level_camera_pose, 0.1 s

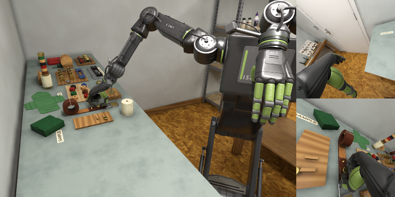R -251 530 950, 1 100 1, -100 1 5, 11, tips 18 28 106, 17 66 108, 6 43 74, -9 40 66, -21 39 59. L 269 251 459, 0 100 0, 32 0 95, 96, tips 15 12 123, 21 -106 124, 4 -106 125, -13 -107 122, -28 -104 102. Base. Camera 1400, 0 45 89, 100 -1 0
R437632487501600501400501505011t500500500i500500500m500500500r500500500l500500500 L567563365500600500532500595096t500500500i500500500m500500500r500500500l500500500 B500500500

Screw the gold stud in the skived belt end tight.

R437632488500600500400500505011r500500499
